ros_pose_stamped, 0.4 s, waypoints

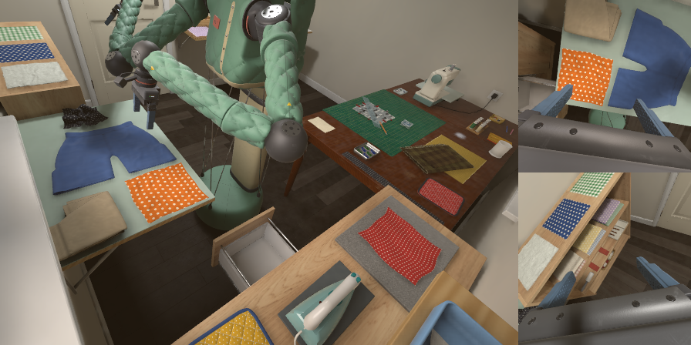R 397 -772 1114, 53 -44 -72, -72 -68 -11, 110. L 603 220 1113, 20 0 -98, 0 -100 0, 110. Base. Camera 837 1038 1663, -53 -50 -69, -78 61 16
right_pose: {position: {x: 0.3973, y: -0.7720, z: 1.1136}, orientation: {x: 0.844, y: -0.386, z: 0.358, w: 0.099}}
right_gripper: {position: 0.1100}
left_pose: {position: {x: 0.6035, y: 0.2197, z: 1.1127}, orientation: {x: -0.995, y: 0.001, z: -0.100, w: 0.000}}
left_gripper: {position: 0.1100}
base: {forward: 0.0000, left: 0.0000, turn_left: 0.000}

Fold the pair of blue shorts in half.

right_pose: {position: {x: 0.4130, y: -0.7761, z: 1.0897}, orientation: {x: 0.889, y: -0.157, z: 0.424, w: 0.067}}
left_pose: {position: {x: 0.6034, y: 0.2195, z: 1.1127}, orientation: {x: -0.995, y: 0.002, z: -0.100, w: 0.000}}
base: {forward: 0.0000, left: -0.0001, turn_left: 0.000}
